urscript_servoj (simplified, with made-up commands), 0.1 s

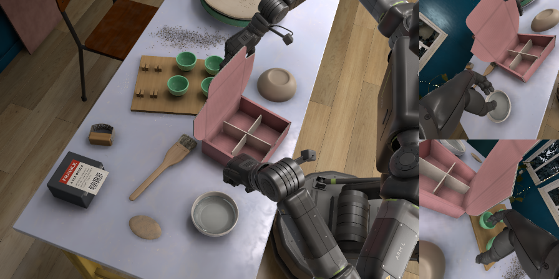R joints 106 55 -102 109 82 -45 4, 530 -174 107, 12 -7 -99, 62 78 2, 86, tips 15 -4 124, 24 97 126, 6 97 125, -10 40 66, -21 39 60. L joints 53 72 -21 122 90 -80 1, 424 287 192, 0 1 -100, -76 65 0, 20, tips 15 -29 125, 24 -64 125, 7 -64 126, -10 -40 66, -21 -39 59. Torso joints 192. Base. Camera 425 784 1114, 10 -54 -83, -97 -24 4
right: servoj([1.8575, 0.9589, -1.7888, 1.8972, 1.4300, -0.7826, 0.0699])
right: rq_move(27)
right: set_thumb([0.015, -0.004, 0.124])
right: set_index([0.024, 0.097, 0.126])
right: set_middle([0.006, 0.097, 0.125])
right: set_ring([-0.010, 0.040, 0.066])
right: set_little([-0.021, 0.039, 0.060])
left: servoj([0.9203, 1.2564, -0.3727, 2.1322, 1.5736, -1.4014, 0.0260])
left: rq_move(202)
left: set_thumb([0.015, -0.029, 0.125])
left: set_index([0.024, -0.064, 0.125])
left: set_middle([0.007, -0.064, 0.126])
left: set_ring([-0.010, -0.040, 0.066])
left: set_little([-0.021, -0.039, 0.059])
set_torso([0.192])
set_base([0.000, 0.000, 0.0000])

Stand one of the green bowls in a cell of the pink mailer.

right: servoj([1.8284, 0.8748, -1.7586, 1.7686, 1.5681, -0.7689, -0.2169])
right: rq_move(28)
left: servoj([0.9207, 1.2557, -0.3732, 2.1327, 1.5746, -1.4022, 0.0247])
left: rq_move(201)
left: set_ring([-0.010, -0.040, 0.065])
set_base([0.000, 0.000, 0.0002])
